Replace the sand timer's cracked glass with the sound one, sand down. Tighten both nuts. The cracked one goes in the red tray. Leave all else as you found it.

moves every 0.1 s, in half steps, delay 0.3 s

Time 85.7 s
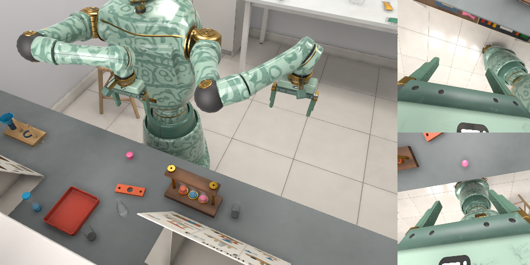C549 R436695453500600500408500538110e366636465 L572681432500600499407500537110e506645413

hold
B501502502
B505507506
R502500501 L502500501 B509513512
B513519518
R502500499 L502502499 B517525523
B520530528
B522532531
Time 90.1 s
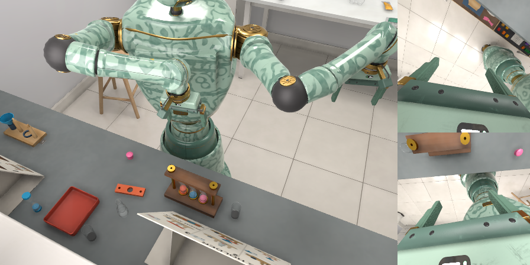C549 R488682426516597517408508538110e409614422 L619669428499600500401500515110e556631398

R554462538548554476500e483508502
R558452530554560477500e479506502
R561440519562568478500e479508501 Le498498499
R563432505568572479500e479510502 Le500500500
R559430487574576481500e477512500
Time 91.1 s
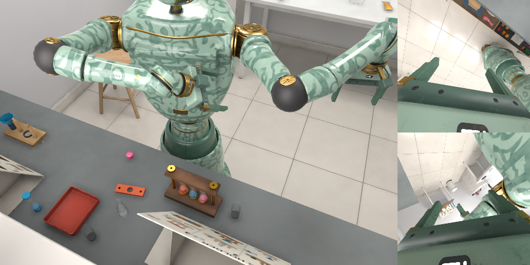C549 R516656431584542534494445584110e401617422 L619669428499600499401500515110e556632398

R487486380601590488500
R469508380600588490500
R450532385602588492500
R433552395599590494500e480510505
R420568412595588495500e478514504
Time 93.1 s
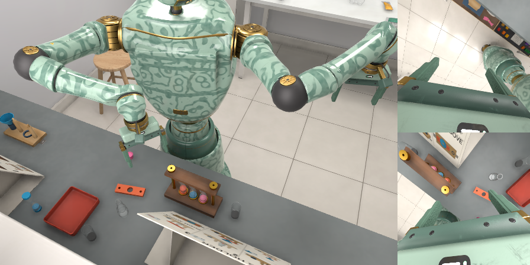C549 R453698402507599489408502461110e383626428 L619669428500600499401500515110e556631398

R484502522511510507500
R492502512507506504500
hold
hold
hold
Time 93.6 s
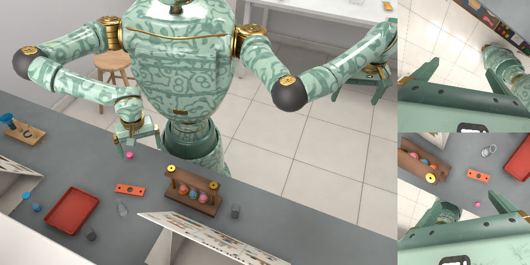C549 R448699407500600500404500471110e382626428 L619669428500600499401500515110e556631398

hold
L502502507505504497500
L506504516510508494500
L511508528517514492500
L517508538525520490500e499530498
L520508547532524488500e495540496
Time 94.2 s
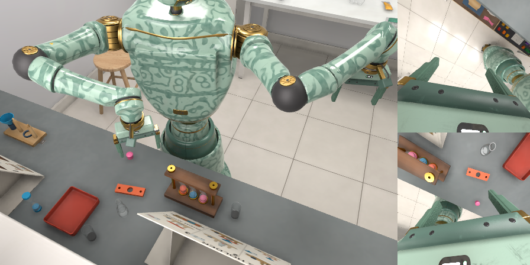C549 R448699408500600500404500471110e382625428 L619669429501600502402500517110e556633398

L524504556539530486500e493554496
L532498567548534484500e494568498
L539488571556538484500e493576502
L544476574567542483500e492584508
L547460573575544483500e490594514
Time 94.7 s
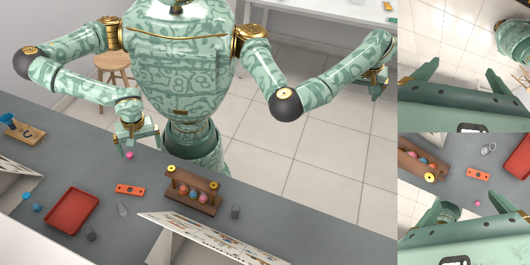C549 R448699408500600500404500471110e382626428 L624671440514595527408503539110e555645397

L550444568583546485500e494600523
L551426557589544487500e495604532
L549408542597542487500e497608543
L542392520606540485500e496612553
L533382492612538485500e497612564
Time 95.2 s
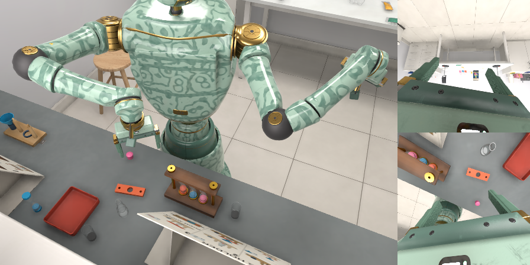C549 R448699407500600500404500471110e382625428 L636662459545558568429477566110e554669402

L520382464616532486500e498608574
L507384436621528483500e502602585
L490396408624524480500
L471416384623518473500
L452440363623516467500
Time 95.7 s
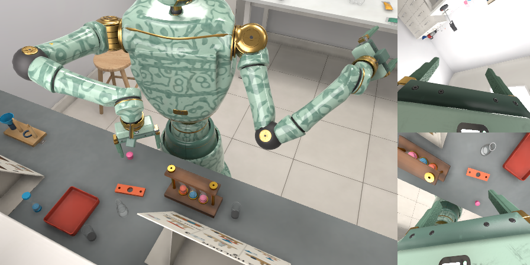C549 R448699407500600500404500471110e382625428 L645633458572479567443427538110e554695418

L436470346620516462500e509566619
L419510333615518459500
L405552325609526457500e512544630
L396596327602534461500e511532625
L386636338594542466500e513520622
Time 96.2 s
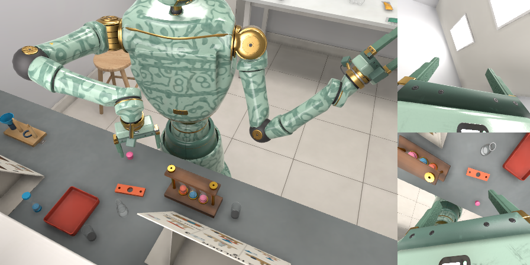C549 R448699407500600500404500471110e382625428 L635617424562422495425442468110e555714447

L386672363587546476500e512510617
L386694392583548485500e511500611
L388706426577546492500e511492603
L391704458571542497500e512488594
L399692489564538501500e511484582
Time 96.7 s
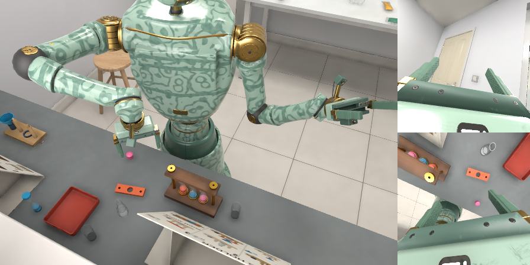C549 R448699407500600500404500471110e382625428 L607649383525447419404498472110e556719477

L410672511558534501500e510482571
L420650526549530503500e508480560
L435622532541524503500e508482548
L449596534532520503500e508486538
L464568527524514502500
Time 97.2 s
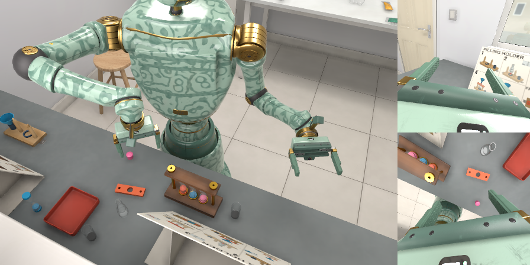C549 R448699408500600500404500471110e382625428 L581698377492501400400505508110e557715497

L479540517514508502500
L492516508506504500500
L497504503
hold
hold
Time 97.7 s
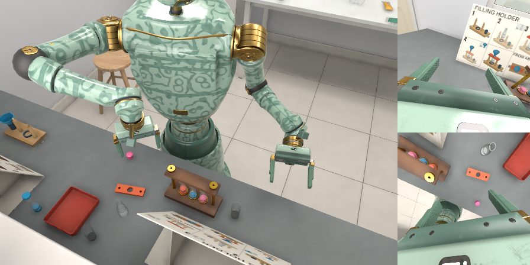C549 R448699408500600500404500471110e382626428 L570717383479522405402500521110e558713503

hold
hold
L502498501
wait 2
R502500501498502499460 L489498501504514499460
R504500499498504499460 L477496502509530498460
R507500498500508500460 L462498504514552495460e606466477
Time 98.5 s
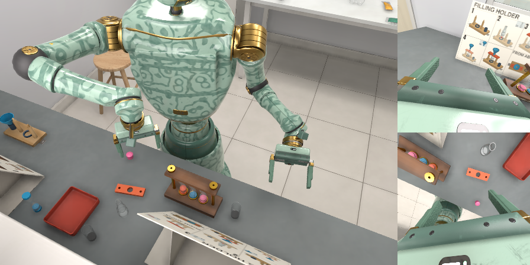C549 R448699408500600500404500471110e382626428 L570717383479522405402500521110e559713503

R509500496500510500480 L451496505519568491480e629452454
R509502496500512500500 L444494508521578485500e638440428
R511504497500512500500 L443494511519582482500e625434406
R514504495500514500500 L444494514518586478500e608428384
R514504494500516500500 L449492513515586475500
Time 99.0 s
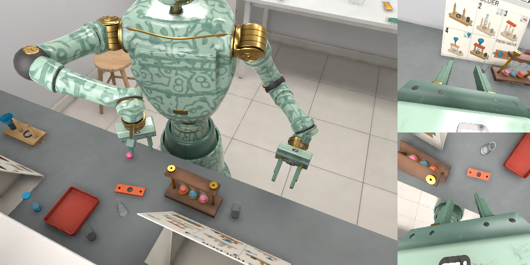C549 R450700407500600500402500478050e384625427 L560716384440537429423500564050e586703495

R516504494500520500500 L455492515511586474500
R518504495498522499500 L458492516507586473500
R521504493498522499500 L463492513501584473500e503452366
R521504493501524498500 L466492509497584472500e476474373
R522506494501526498500 L467490508493584473500e460484381
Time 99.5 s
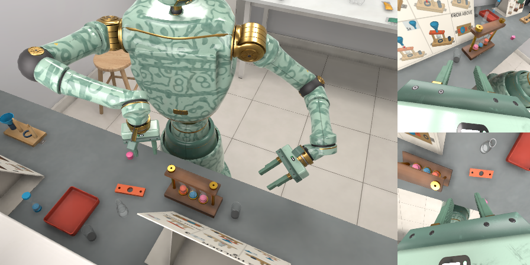C549 R454701405500600500400500494050e389624425 L545715387419558493491500600050e605685462

R523506492498528499500 L467490506488584474500e449486389
R523504492498526499500 L468490502484584475500
R522504494500526500500 L469490500481584478500
R525506492500526500500 L468490497478584482500e449462420
R525506492498526499500 L467490493477584485500e455450428
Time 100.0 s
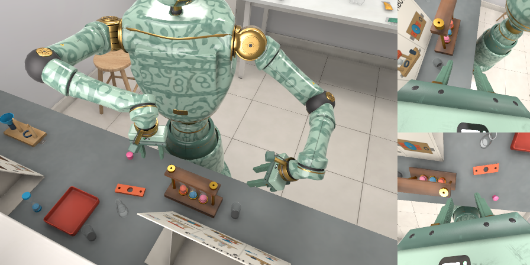C549 R459702403500600500401500516050e395623422 L537713389445575538557500582050e595679432

R522506494499526498500 L469490492476584489500e459446437
R520506495499524498500 L467490491475584493500e461450446
R518504495500522500500 L466490489471582498500e464454457
R518502495500520500500 L462490488472582503500e468466466
R518502495498518499500 L460488487473582507500e469480475
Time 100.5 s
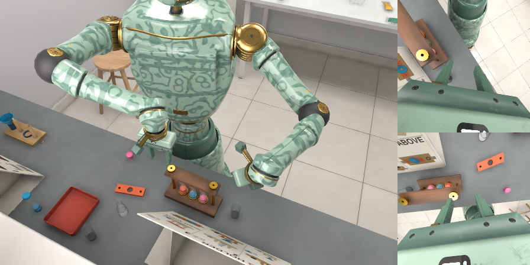C549 R465704401500600500408500539050e402622420 L529711388492589545598500518050e583668413

R516504496498516499500 L458488487476582510500
R512502495500514500500 L454488485477584515500e475510491
R511502497500512500500 L453490489479582517500e480520497
R509502498500510500500 L453490489482578520500
R506502500501508498500 L457490490487570519500
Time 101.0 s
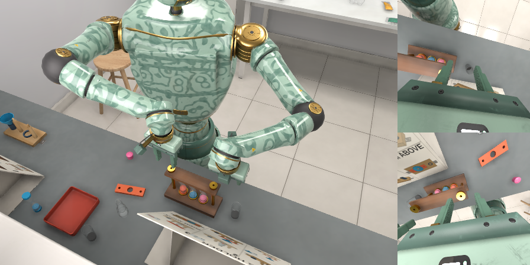C549 R470705399500600500416500554050e407622419 L518709384512597519583501445050e575664407

R506500500501506498500 L466492495491554516500
R504500499498504499500 L478494498495536511500
L490498499498518506500
L498498499499506502500
hold
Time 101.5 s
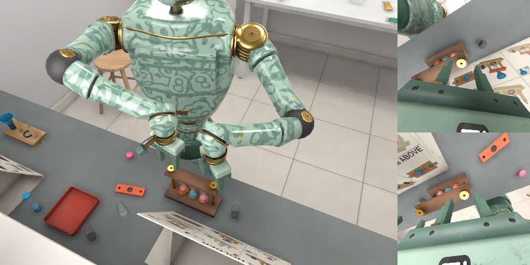C549 R472706399500600500421500561050e409622419 L508706381501600501536500407050e571672408

L499500502
R499500502500502500500 L499502502
R501510504500508500500 L501512504500496500500
R500524506500512500500 L501522504500494500500
R500536506500514500500 L501534504500492500500
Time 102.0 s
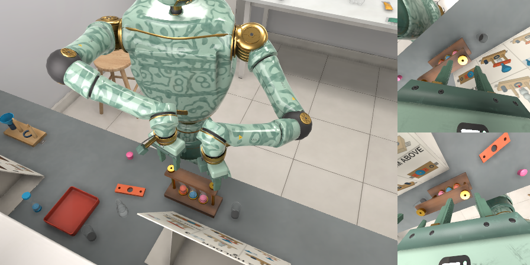C549 R472706398500600499421501561050e409622419 L507706381500600500531500405050e571672408

R500542506500512500490 L501538504500494500490
R501536502500508500500 L501534504
R501524502 L499522502e495526511
R499512502 L499512502
R499506502 L499506502
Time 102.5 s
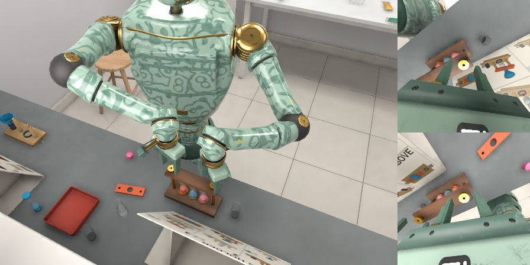C549 R472714400500600500427500569040e411626417 L507714382500600501536501407040e571678411

hold
hold
R500500500500500500460 L500498500500500500460
hold
hold
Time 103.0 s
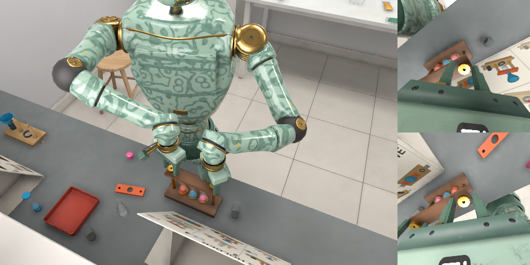C549 R472717400500600500428500569040e412627417 L507717382500600500536501407040e570681412

hold
hold
hold
R500498500500472500500 L499498502500472500500
R499498502500442500500 L499498502498442499500
R501498502500412500500 L499498502498412499500
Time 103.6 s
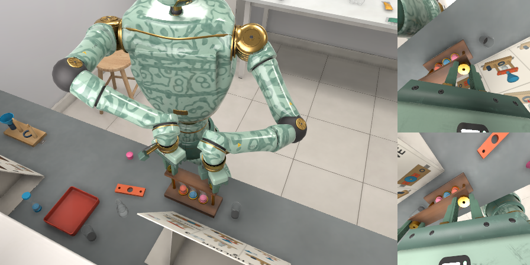C549 R472717400500600500428500569025e412628417 L507716382500600501536501407025e570681412

R501498502502392501500 L499498502498390499500e510478492
R501498502502380501500 L499498502498380499500
R501498502501380502500 L500498500498380499500
R501498502501378502500 L500498500498378499500
R499498502501378502500 L502498501498380499500e506478493
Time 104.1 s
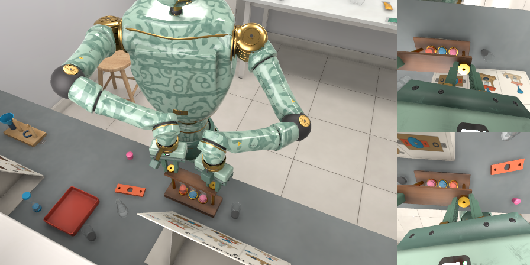C549 R472717400501600500400501495025e407635417 L507716382500600501593501462025e572675410

R500498500499378502500 L502498501498378499500
R499498502499380502500 L502498501498380499500
R499498502501380502500 L502498501498380499500
R499498502501378502500 L502498501498378499500
R499498502502378501500 L500498500498378499500
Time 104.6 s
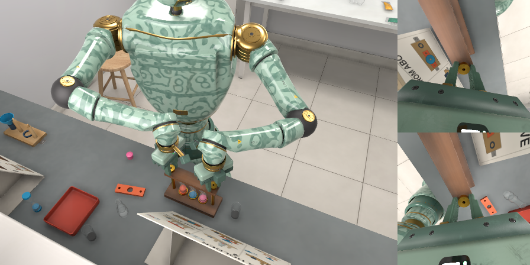C549 R472717400500600500460500408025e405644417 L507716382499600500575500566025e574669408

R501498502502378501500 L500498500498378499500e501482496
R501498502502380501500 L502498501498380499500
R501498502500380500500 L502498501498380499500
R501498502500378500500 L502498501498378499500
R501498502502376501500 L500498500498376499500
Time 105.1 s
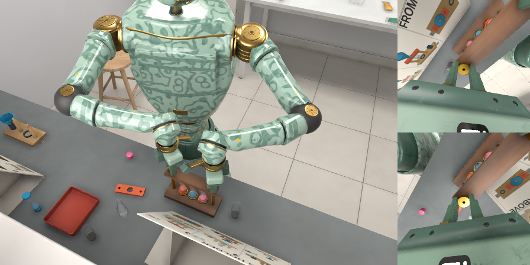C549 R472717400500600500565500424025e404652418 L507716382500600501473499596025e575663407

R502498501502378501500 L502498501498378499500
R502500501500388500500e502534507 L502498501498388499500
R501500502500420500500 L501498502498420499500
R501500502500458500521 L500498500498458499521
hold
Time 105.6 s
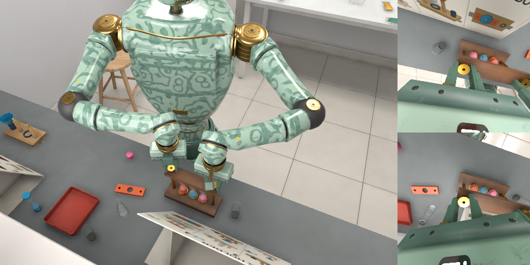C549 R472717400500600500597500523025e403661420 L507716382499600501402499520025e576656406

L500498500500496500500
R499498502500500500500 L499500502
R500498500500508500500 L499500502500508500500
R500498500500548500500 L499500502501550498500
R499500502500594500500 L499498502501594498500e499522504
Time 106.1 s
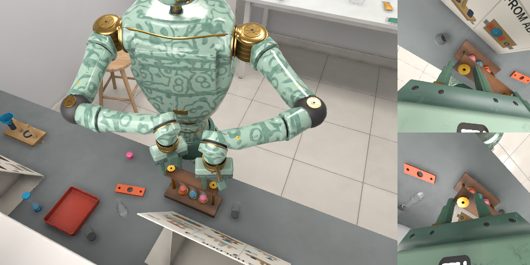C549 R472717400500600500591500541046e403662420 L507716382499600500400499501046e576655405

R499500502498616499500 L500498500500614500500
R500498500498618499500 L500500500500618500500
R500498500500620500500 L502500501500620500500
R500498500500618500500e504474495 L499500502502620499500
R500498500500618500500 L499498502501620498500
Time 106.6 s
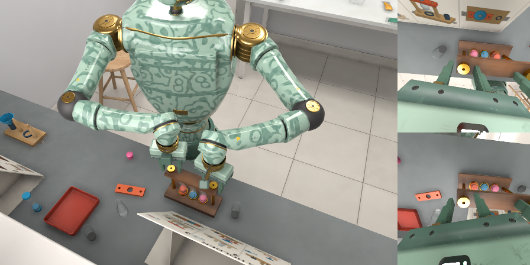C549 R472717400500600499593499464046e403656419 L507716382500600500430500572046e576660406

R499498502501620498500 L499498502500620500500
R499498502499620498500 L500498500500618500500e498526508
R500498500498620499500 L499500502500620500500
R500500500500620500500 L499500502500620500500
R500500500501620498500 L500500500501620498500
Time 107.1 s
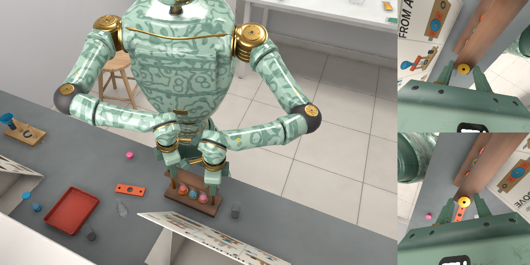C549 R472717400500600499500499400046e404648417 L507716382500600500542500591046e575665408

R499498502501620498500 L500500500501620498500e492526506
R499498502500618500500 L499500502500618500500
R500498500498618499500 L499498502502618501500
R500498500498620499500 L500498500500620500500
R500498500499618498500 L500500500500618500500e489530509
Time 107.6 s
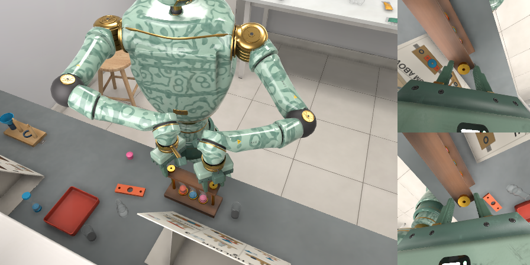C549 R472717400500600500411500455046e406639417 L507716382500600500600500503046e573672409

R500498500499618498500 L499500502500618500500
R499498502499620498500 L499500502500620500500
R499498502501614498496 L500498500500614500496e487526509
R499498502501578498500 L500498500501578498500
R500498500500540500460 L499500502501540498460
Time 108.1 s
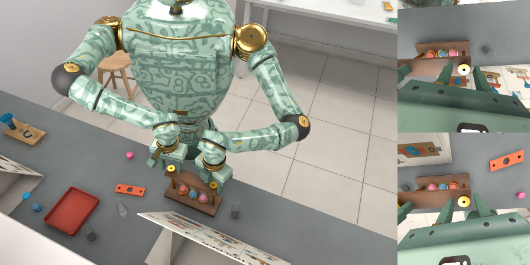C549 R472717400500600499413500550046e410629417 L507716382499600500557500418046e571679412

R500500500500514500460 L499500502500514500460
R500500500500504500490 L499498502500504500490
R500500500500500500490 L499498502500500500490
R500500500500500500490 L499498502500500500490
hold
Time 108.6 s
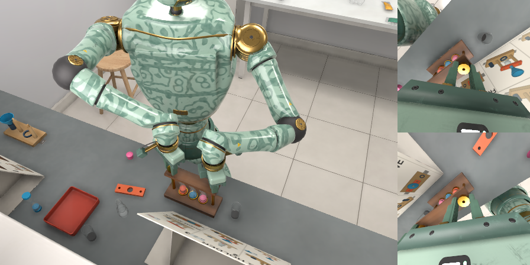C549 R472717400500600500438500579026e412626417 L507716382500600500522500403026e570681412

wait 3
R500500500500450500500 L499498502500450500500
R501500502500402500500 L499498502499402502500e510480492
R501500502501380502500 L499498502498380501500
R501500502501380502500 L499498502498380499500
R501500502502380501500 L500498500498382499500e508474492
R501500502502378501500 L500498500498382499500
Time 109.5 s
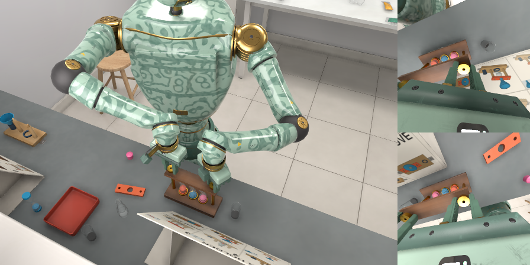C549 R472717400500600499406500534026e409631417 L507716382500600500571500430026e572678411

R501500502501378502500 L502498501498380499500
R501500502501380502500 L501498502498380499500
R502500501501378502500 L502498501498380499500e506478493
R502500501501378502500 L500498500500380500500
R502500501500380500500 L500498500500380500500
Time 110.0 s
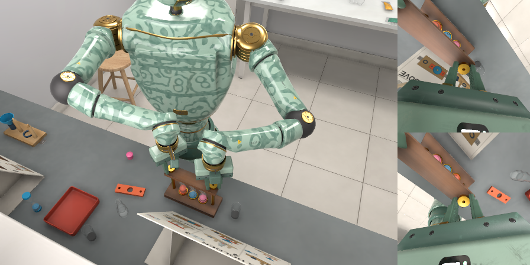C549 R472717400500600500435500424026e406640417 L507716382500600500591500542026e574670409

R501500502500380500500 L500498500498380499500
R501500502500378500500 L501498502498380499500
R501500502502380501500 L502498501498380499500
R501500502502380501500 L502498501498380499500e503484497
R501500502502382501500 L500498500498382499500
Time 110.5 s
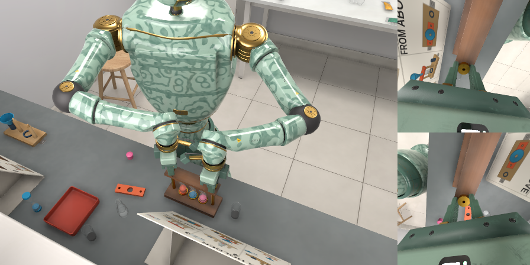C549 R472717400500600499528499404026e404649417 L507716382500600500515500599026e575664407

R501500502502380501500 L500498500498380499500
R501500502502380501500e502538507 L502498501498380499500
R502500501500380500500 L502498501498380499500
R502500501500386500500 L502498501498386499500
R501500502500420500500 L502498501498420499500
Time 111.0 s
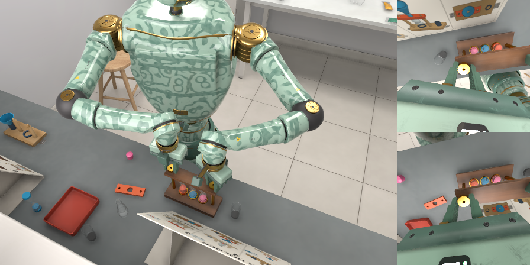C549 R472717400500600500598500481026e403658419 L507716382499600501419499559026e576659406

R501500502500460500520 L502498501498460499520
hold
R502500501500496500500
hold
R499498502500508500500 L498500501501508498500
